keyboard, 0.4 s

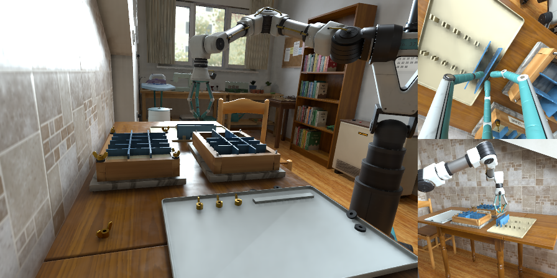R -35 175 1045, 0 100 0, 26 0 -97, 16, tips 0 -15 199, 12 7 199, -13 8 199. Base. Camera 288, 1 26 97, 100 -5 0

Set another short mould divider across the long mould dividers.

> a6 f15 w13
